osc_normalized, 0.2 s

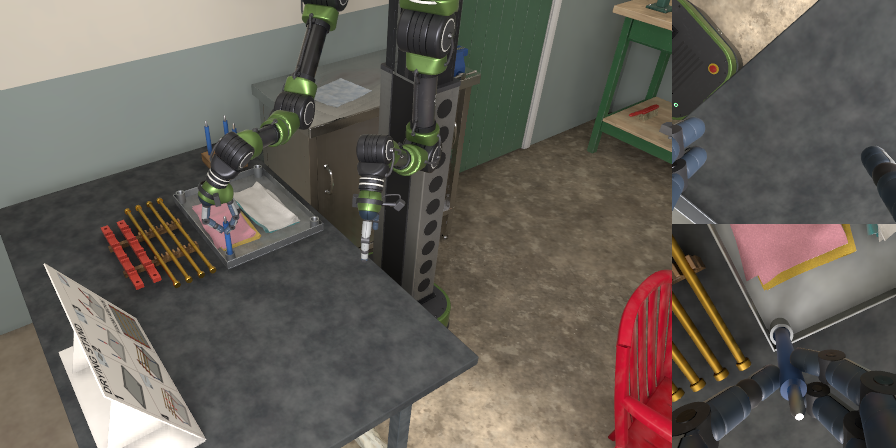R 630 81 932, -7 4 -100, -93 35 8, 1, tips 0 -9 144, 12 13 145, -12 4 145. L 369 376 961, 1 0 -100, 71 71 0, 113, tips 0 66 146, 12 -64 146, -12 -64 147. Base. Camera 1122 1303 1918, -46 -65 -61, -82 58 0

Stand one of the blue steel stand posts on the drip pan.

[0.001, 0.001, 0.009, 0.000, 0.000, 0.000, 1.00, 0.000, 0.000, 0.000, 0.000, 0.000, 0.000, 0.000, 0.000, 0.000, 0.000, 0.000, 0.000, 0.000, 0.000, 0.000, -0.79, 0.000, 0.000, 0.000, 0.000, 0.000, 0.000, 0.000, 0.000, 0.000, 0.000, 0.000, 0.000]
